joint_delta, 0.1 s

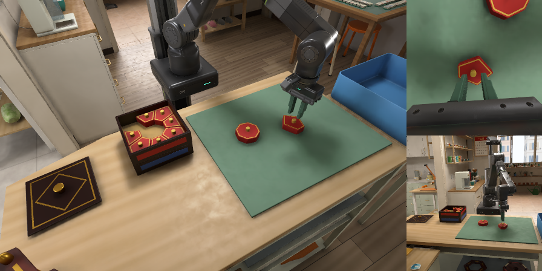R joints -23 49 70 0 61 102, 621 169 79, 0 -1 -100, -98 -20 1, 26. Torso joints 473. Base. Camera 1037 -361 616, -64 28 -72, 45 89 -6

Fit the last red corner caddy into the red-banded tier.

R497504497502497502500 B500500500
